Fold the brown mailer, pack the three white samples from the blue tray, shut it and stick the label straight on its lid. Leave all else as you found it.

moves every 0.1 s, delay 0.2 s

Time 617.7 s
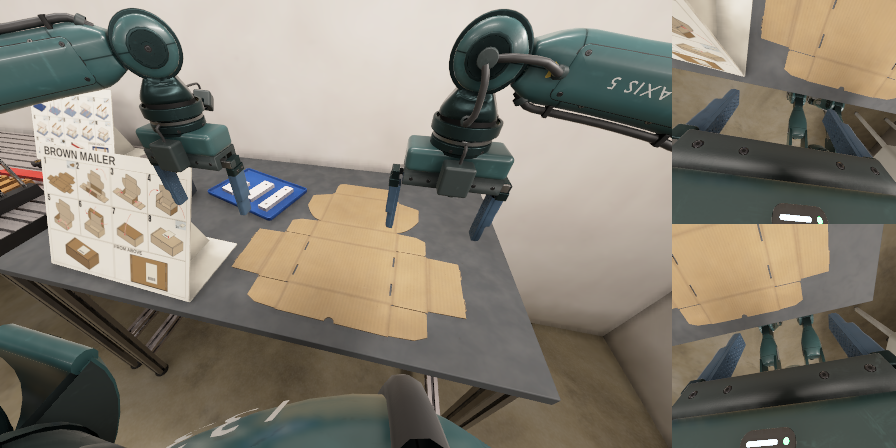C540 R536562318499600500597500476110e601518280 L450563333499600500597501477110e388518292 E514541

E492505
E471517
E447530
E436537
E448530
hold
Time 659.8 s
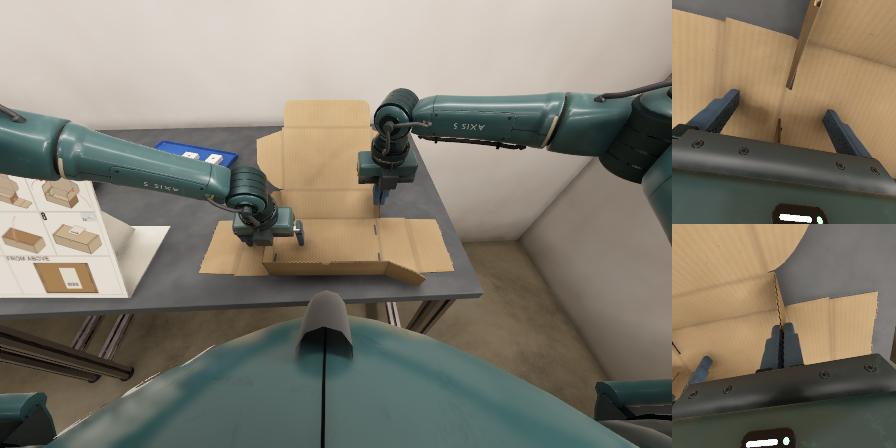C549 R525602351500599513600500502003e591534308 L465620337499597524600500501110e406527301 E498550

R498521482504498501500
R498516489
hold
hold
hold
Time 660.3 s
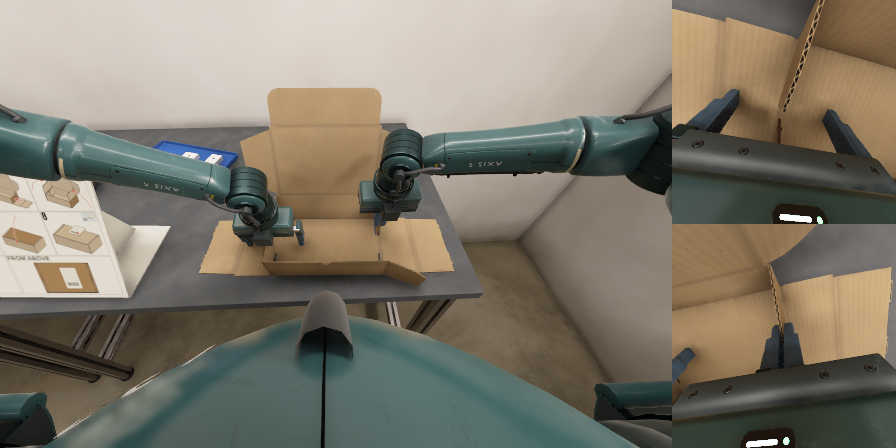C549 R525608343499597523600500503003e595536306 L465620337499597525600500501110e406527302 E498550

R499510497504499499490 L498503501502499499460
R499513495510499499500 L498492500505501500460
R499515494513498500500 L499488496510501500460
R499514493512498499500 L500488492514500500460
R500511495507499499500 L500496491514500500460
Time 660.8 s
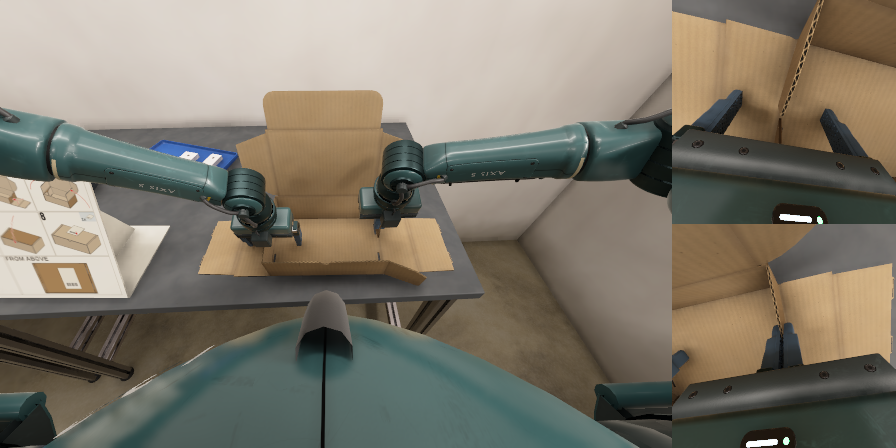C549 R525610341499594534600500502002e597537304 L465618336500596529600500500094e404525299 E498550

R500508497 L500503494512500500460
L500510498507500499460
L500513502502500499462
L500510506
L500508507
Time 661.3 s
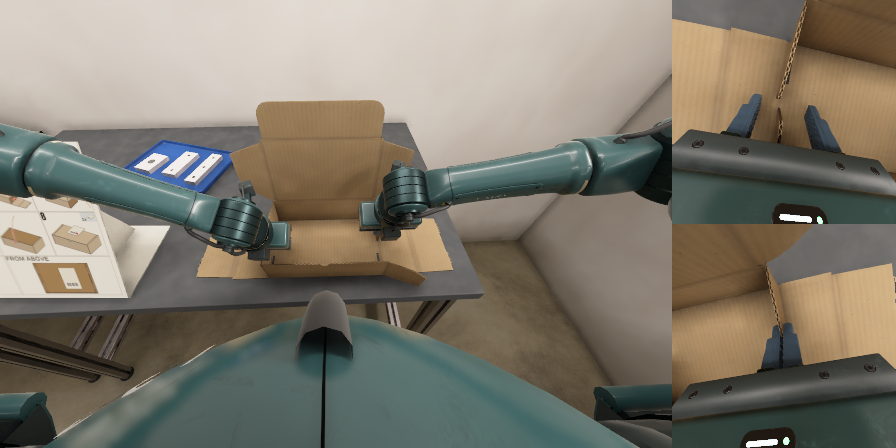C549 R525611340498591542600500503001e597538304 L465618333501588547600499500049e402529299 E498550

L500507509
L499506509
L500505507
hold
hold
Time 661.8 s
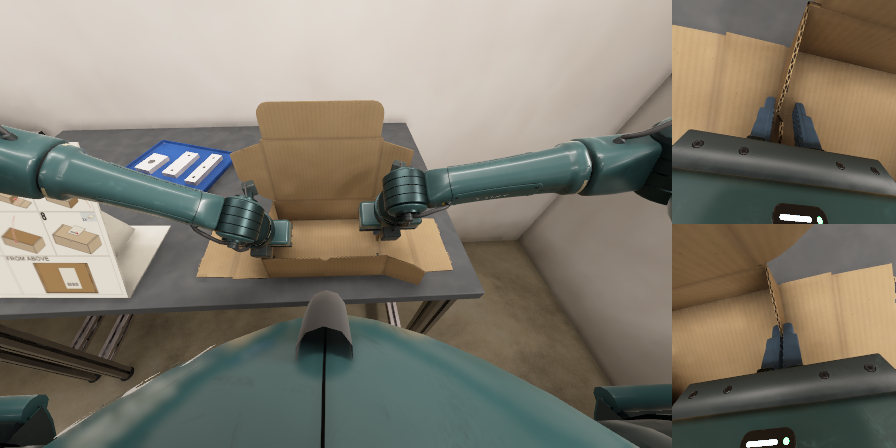C549 R525611340498591542600500503001e597538304 L465619337501589546600499500025e403529300 E498550

L500507503501500501476
L500508503501500502500
L500510503500500503500
L499512502500500503500
hold
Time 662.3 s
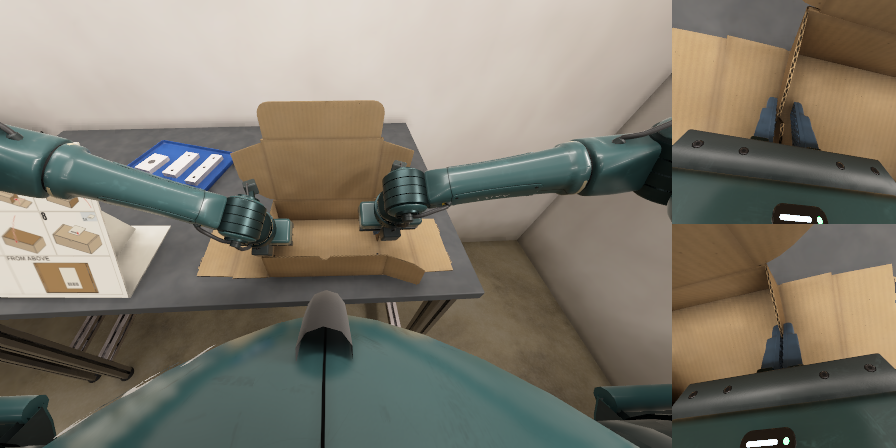C549 R525611340498590543600500503002e597538304 L466619337499588547600501500011e405529301 E498550

hold
R501508499499499499522
hold
hold
R500501501500500499500
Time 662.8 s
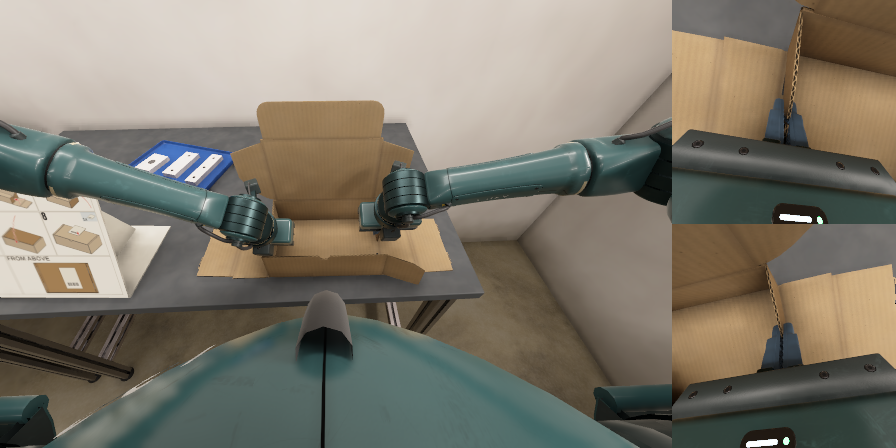C549 R525612340498591542600500504005e597539304 L466619338500588547600501499004e404529301 E498550

R500501501
hold
R500501500498500500500
R500497489492501500500
R500493478485502501500
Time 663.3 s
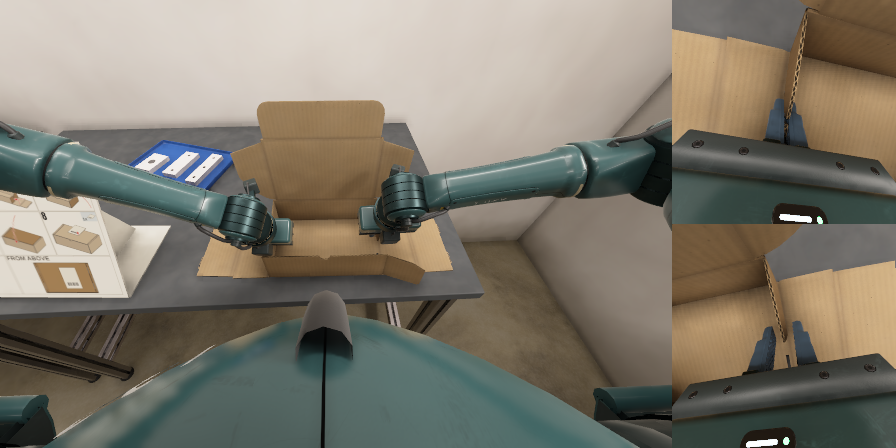C549 R525613339499591542600499504023e597539305 L465619338499588547600501500003e404529301 E498550

R502487473481501503500
R505482476481500506500
R507475480483499510500
R509472482485499513500
R511474477487499515500
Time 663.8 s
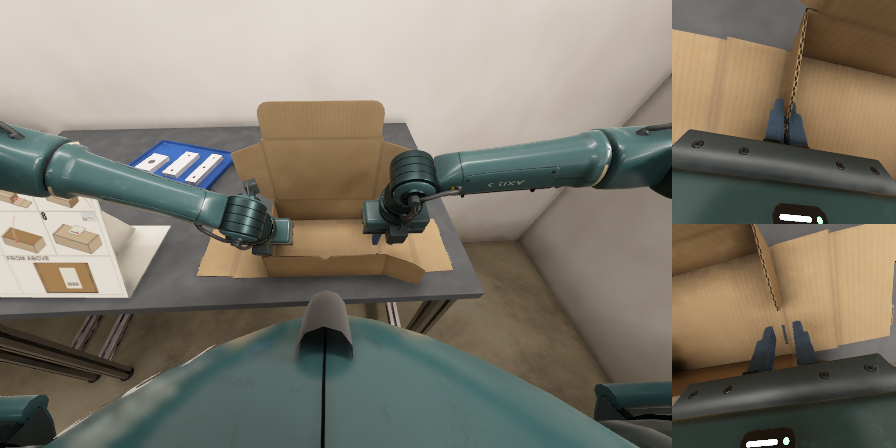C549 R527606328494598517600506502023e603535300 L465619338499588547600501500003e404529301 E498550

R513480469490499517500e539500463
R514490459494499518500e543505453 Le508505505
R514497456497499517500e541508448
R509500470499500511500
R503501489
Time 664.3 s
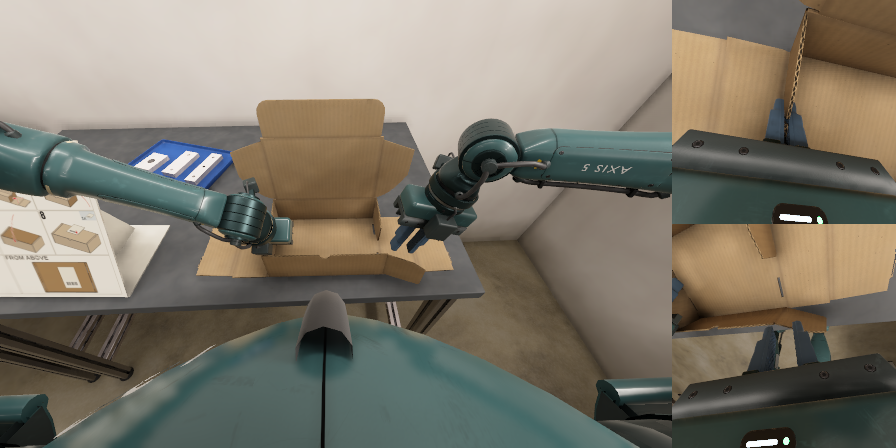C549 R533595311465594500594535502023e623536279 L465619338499588547600501500003e404528301 E498550

hold
hold
hold
hold
R501501502
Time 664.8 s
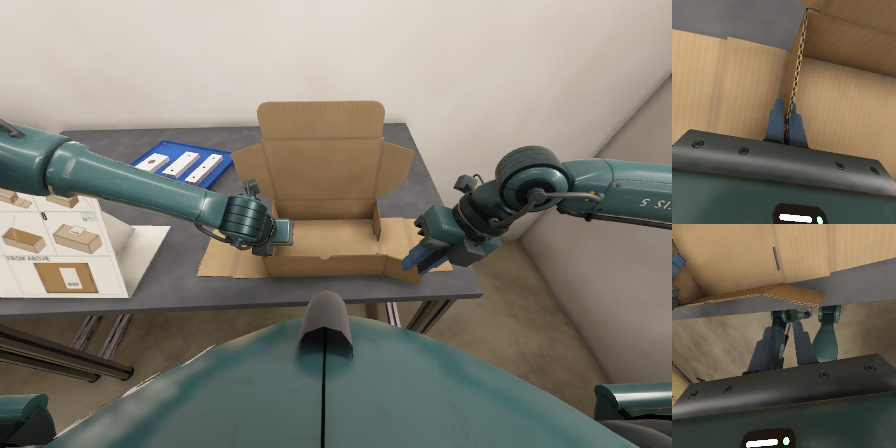C549 R535596306459591500591541501023e626537276 L465620338499588547600501500003e405529301 E498550

hold
hold
R501500502
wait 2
R502516491499500504476
R504531482499500508500
R504541488500500508500
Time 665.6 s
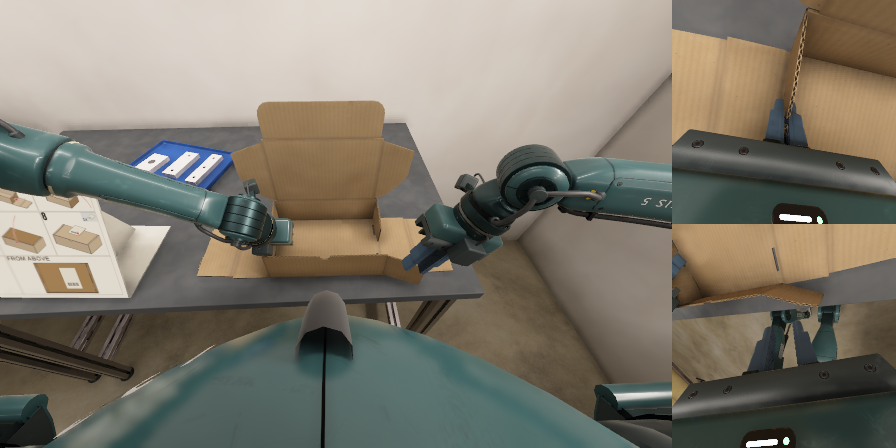C549 R535597305458591500591542501018e627538274 L466620338499588547600501500003e405529301 E498550

R503543503500499505500
R503537519500499503500
R504526530500500501500
R506513537
R504503540e490499518
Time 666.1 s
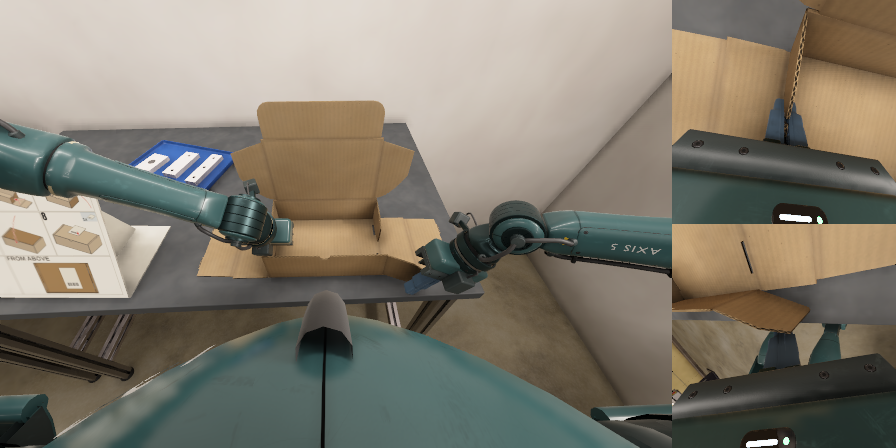C549 R537616308450586499586550502000e627545273 L465620338499588547600501500003e405529301 E498550

R495498541e486497524
R484498538
R474499529500500498500
R467499520500500496500
R463500508501501492500
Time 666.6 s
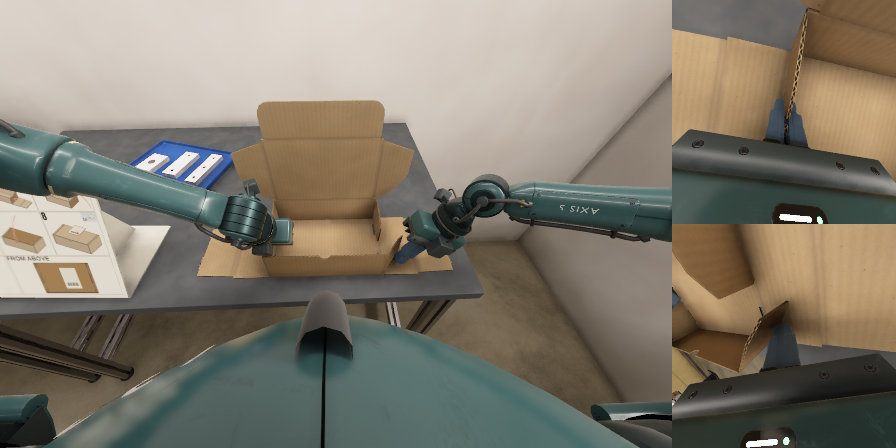C549 R532616326451587499587549502000e618545286 L465619338499588547600501500003e405529301 E498550

R464501496501501489500
R468501485501500488500
R473502479500500488500
R485502484500500492500
R494502494
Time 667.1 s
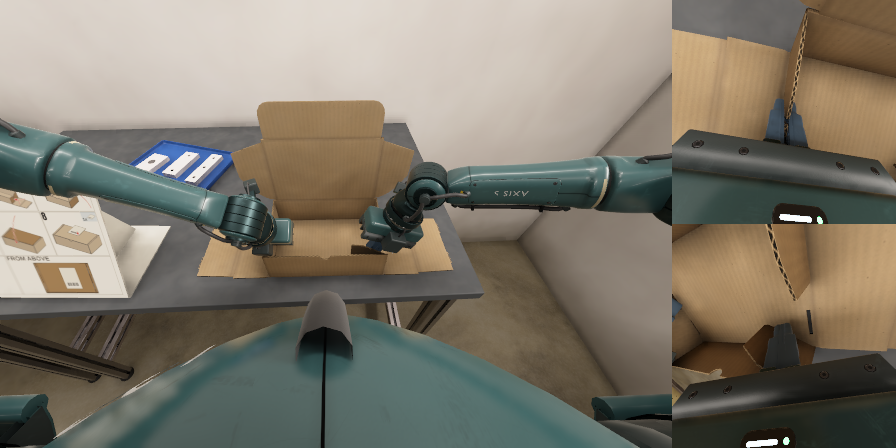C549 R515616322468595500595532502000e602543301 L466619338499588547600501500003e405529301 E498550

hold
R500501500
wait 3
R502501502500500501500
R514500513499500507500
R529499523499500513500
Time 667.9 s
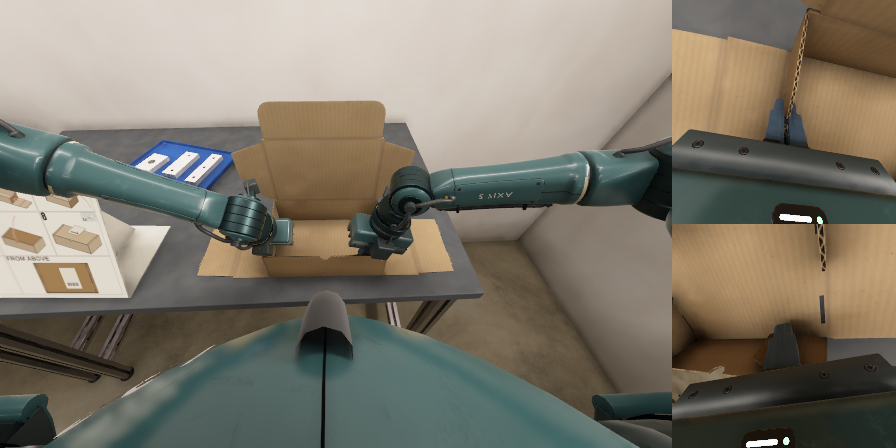C549 R513616321470595500595530502000e600543302 L466619338500588547600501500003e405529301 E498550

R541496519499500514500
R545494507500500511500e540499462
R548492499500500504500e534493464
R551493497500500496500e526491469
R551494500500500489500e517488478
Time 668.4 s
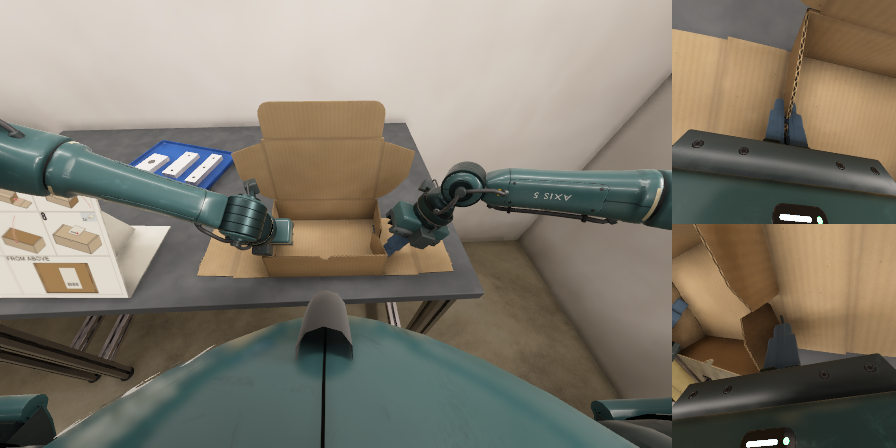C549 R533613326454589500589546502000e619543286 L466619338500588547600501499003e404529301 E498550

R551495505500500484500
R547498510499500482500
R543501516499500481500
R539503519500500481500
R536505521500500482500
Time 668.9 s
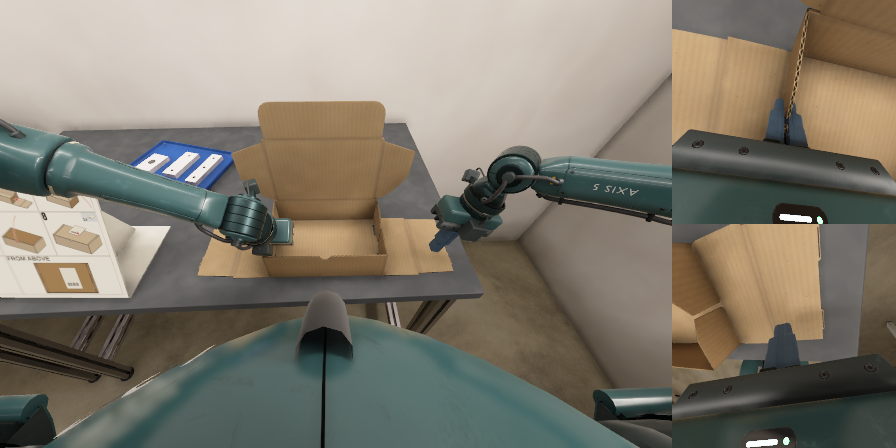C549 R556611328474597500597526502000e624539279 L466620338499588547600501500003e405529301 E498550

R527516517500500485500
R516527512500500490500
R508528506500500494500
R503519503
R500510501
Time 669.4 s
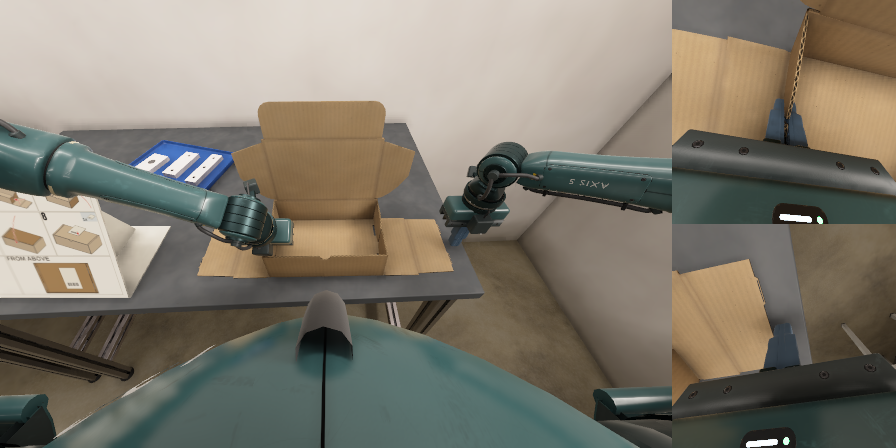C549 R570619336499600500600501502000e620539284 L466620338499588547600501500003e405529301 E498550

R500508501
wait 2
R497505501
R493503501
R489502501
R487502501
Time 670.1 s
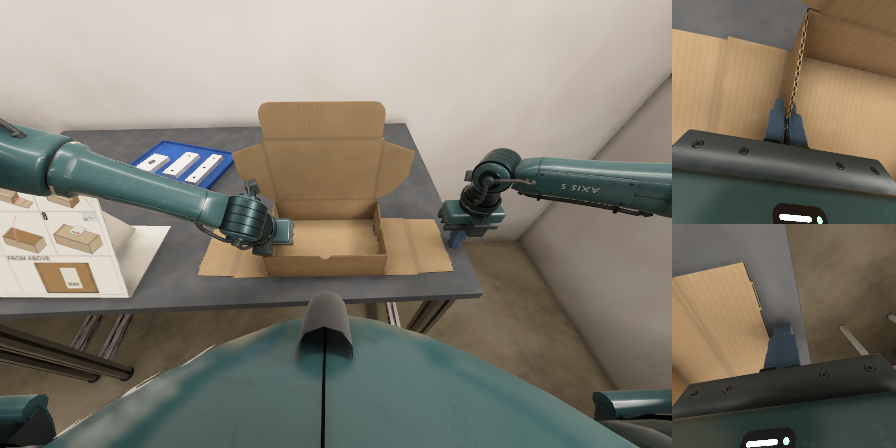C549 R570620336501600500600499502000e619540285 L466620338499588547600501500003e404529301 E498550

R491502501
R495501501e498496503
R495494501
R494485501500500502500
R490479501500500508500
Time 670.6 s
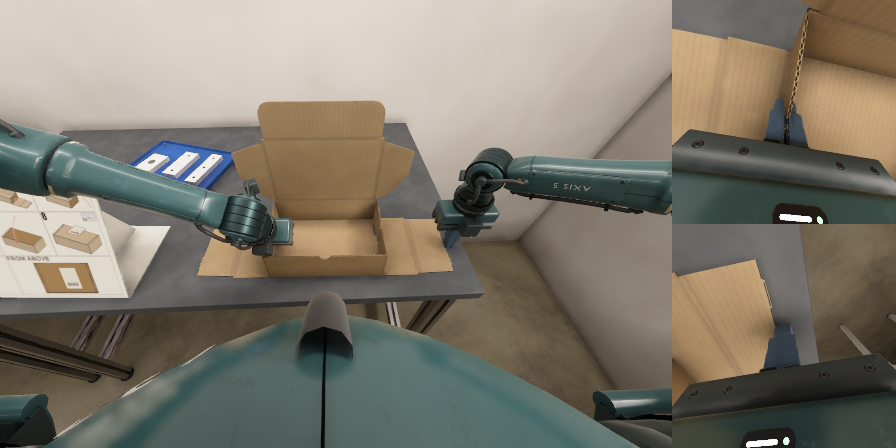C549 R567620336501600500600499502000e618539287 L465619338499588547600501500003e404528301 E498550

R486479501500500515500
R482481501500500518500
R479484500500499519500
R475488500499499519500
R473493500499499518500
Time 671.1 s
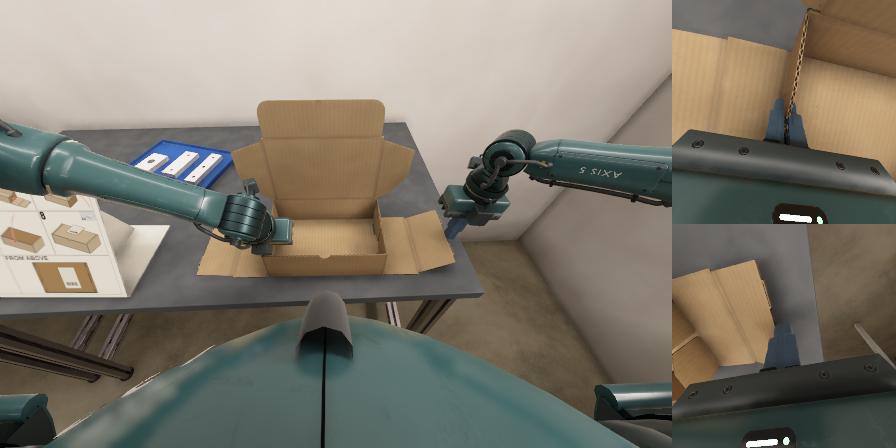C549 R564610336487599500599513501000e621537282 L465619338499588547600501500003e404528301 E498550

R470499500499500517500
R473503501500500514500
R481513501
R491523501500500501500
R499524501499500492500
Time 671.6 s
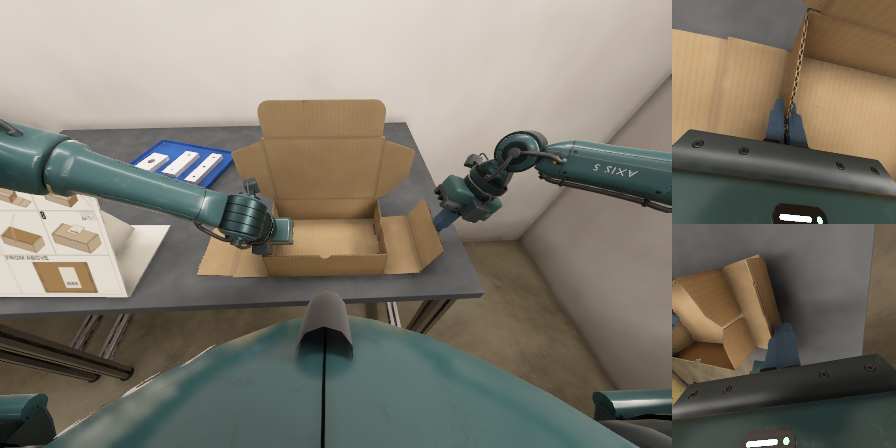C549 R551607335458591500591542502000e622541281 L466619338499588547600501500003e404528301 E498550

R502519500499500485500e487496517
R501514501500500481500e484491521
R501513501501500480500
R500513501501500480500
R498511502500500482500
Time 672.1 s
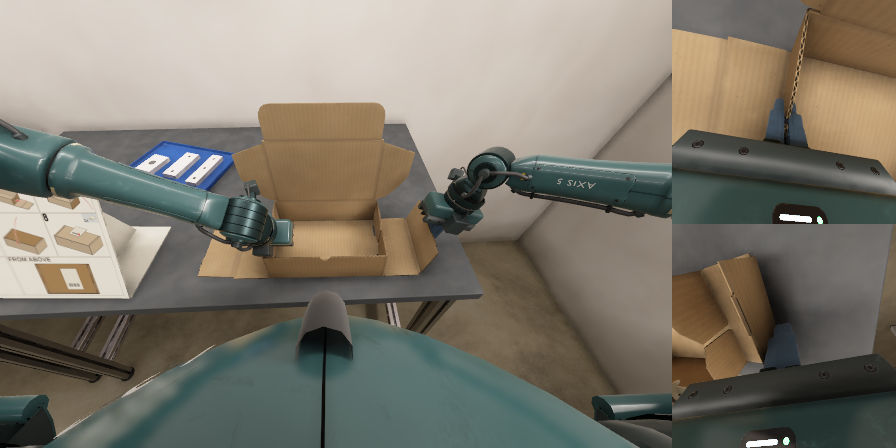C549 R551617335477597499597523501000e616540289 L466619338499588547600501500003e405529301 E498550

R494507502500500488500
R492503502
R492503502500499499500
hold
hold
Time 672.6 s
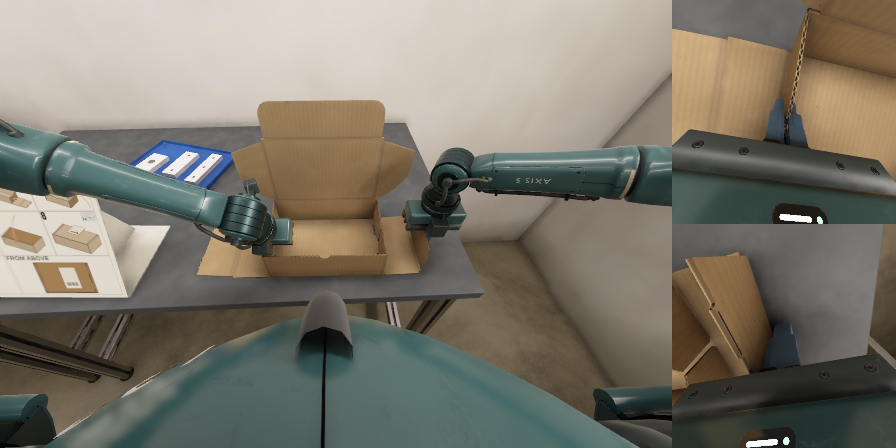C549 R549620335499600500600501501000e609539296 L465619338499588547600501500003e404529301 E498550

hold
hold
R496501502500500502500
R495494502500500504500
R495486502500500507500
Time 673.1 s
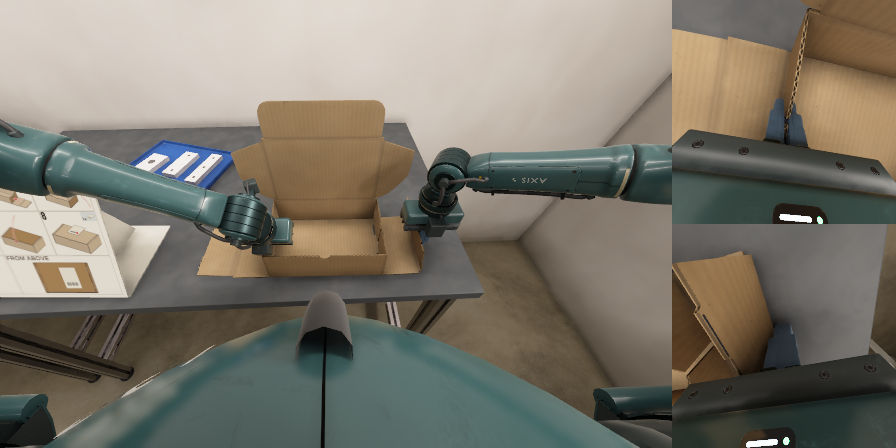C549 R549620335499600500600501502000e609539296 L465619338499588547600501500003e404529301 E498550

R494482502500500511500
R492484502500500515500
R492486502499500517500
R491487501499500518500
R490488501500500518500
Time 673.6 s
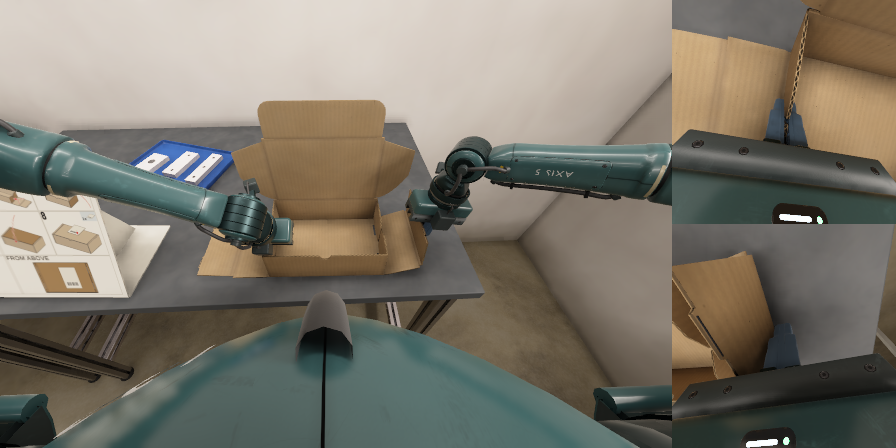C549 R546612335479598499598521501000e615539290 L466619338499588547600501500003e404529301 E498550

R489490501500500518500
R488491501500500518500
R487492501500500518500
R485492501499500518500
R483492501499500517500
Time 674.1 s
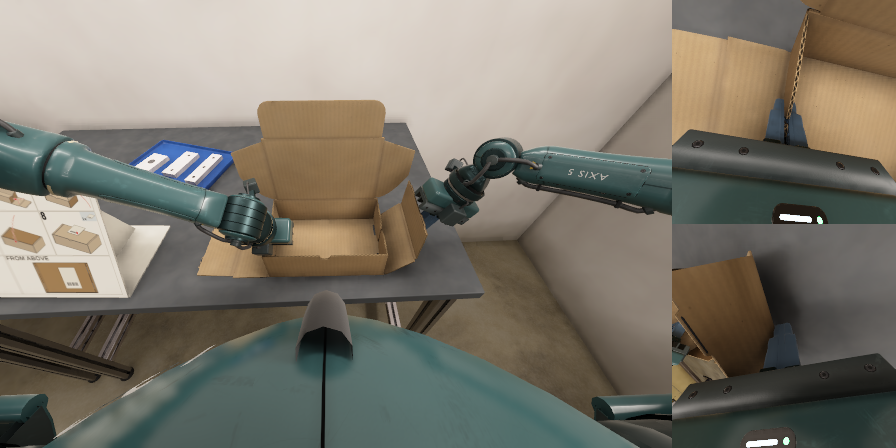C549 R541607335449586500586551501000e620543283 L465619338499588547600501500003e404529301 E498550

R481493501500500515500
R481494501500500511500e498503502
R487497501500500506500
R494499501
hold
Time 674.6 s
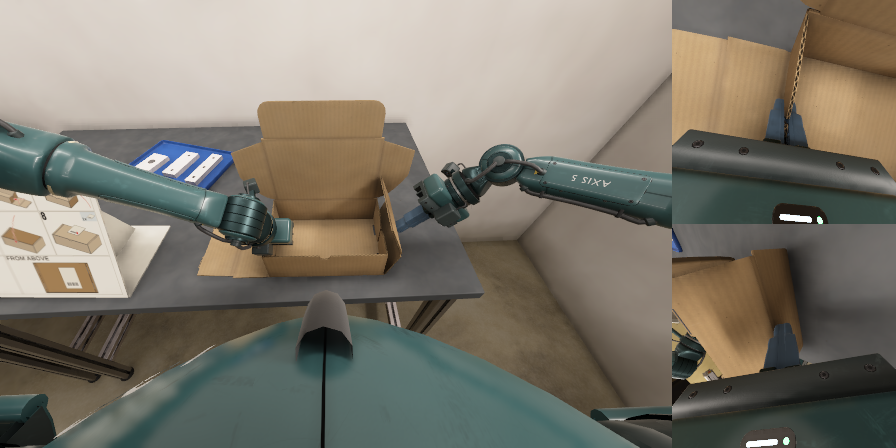C549 R533603335431572499572569501000e621546282 L466619338499588547600501500003e405529301 E498550

hold
R502501501500500500540
R504501501500500500540
R506500502499500500540
R506499502500500501540
R506498502500500501540
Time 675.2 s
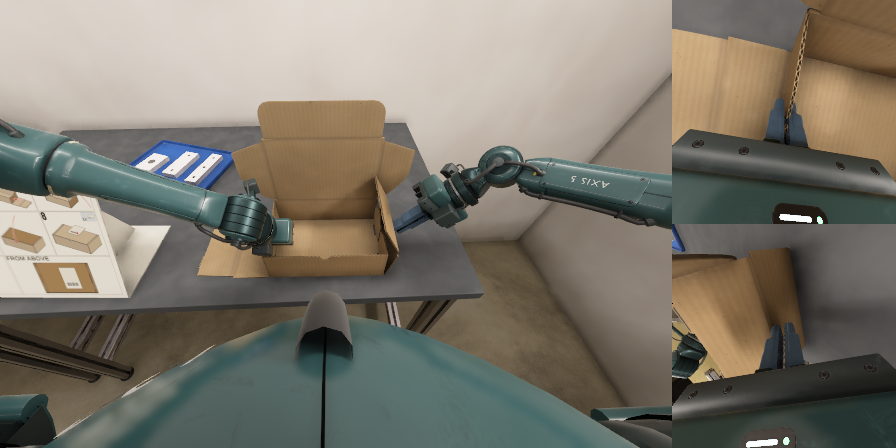C549 R533603335431572499572569501013e621546281 L466619338500588547600500499003e404529300 E498550

R505501501500500500540
R500501501499500500534
R496501501
R493501501
R493501501
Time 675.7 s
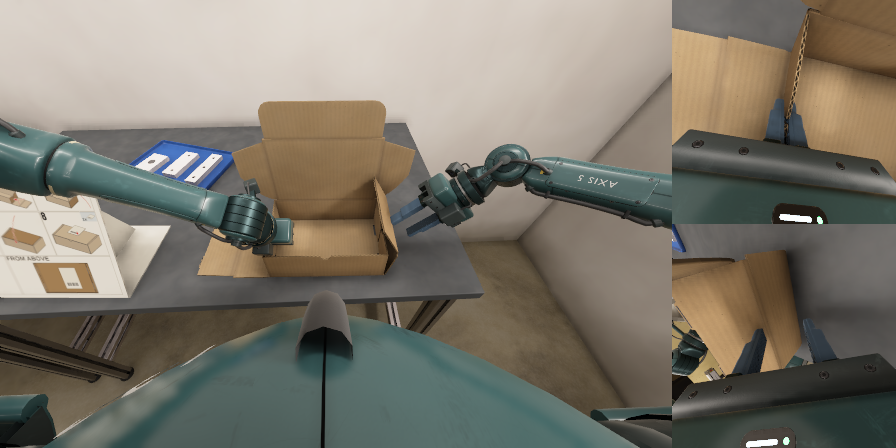C549 R535602335430572499572570501058e622546281 L466619338500588547600501500003e405529301 E498550

hold
R498501501
hold
hold
R488500501500500499480
R477499501
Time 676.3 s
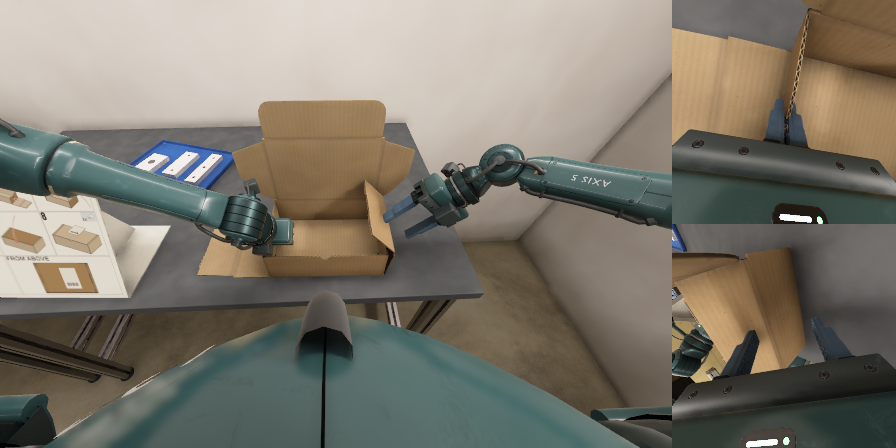C549 R533602335430572499572570501070e621546282 L466619338500588547600501500003e405529301 E498550

R474500501500499496500
R477503501500500492500
R483506501500500487500
R491507501500500483500
R496508501501500481500
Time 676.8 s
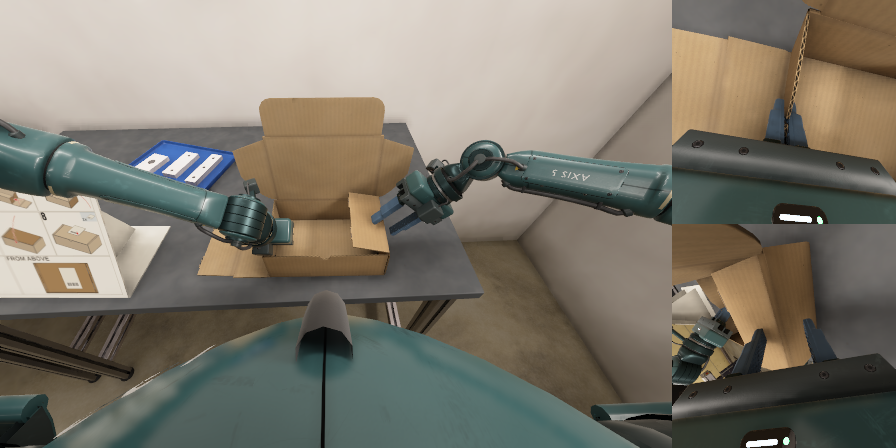C549 R523602335436577499577564501050e615544290 L466619338499588547600501500003e404529301 E498550

R497509502502500481500e480481520
R499510503506501483500
R500510504510502484500
R500510505512503485500
R500511505513502486500
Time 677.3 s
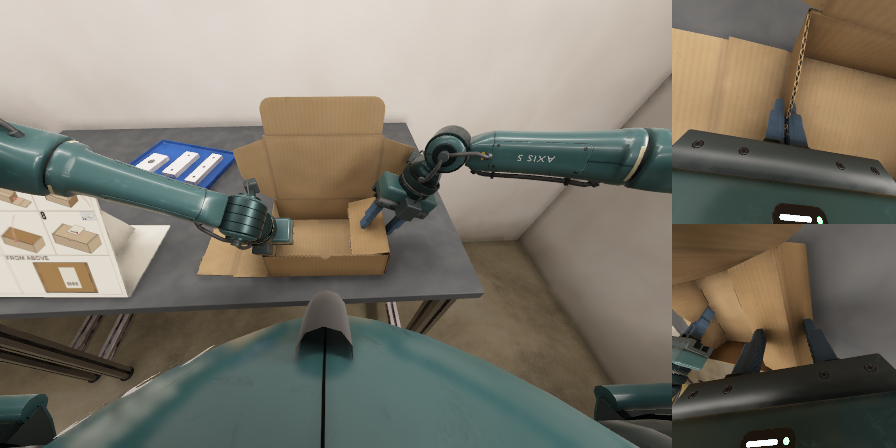C549 R522604335462592505593538504050e606535298 L466619338499588547600501500003e405529301 E498550

R501511505513502487500
R502512506513502487500
R504514506514503488500
R506517507515504489500
R507518506516504490500
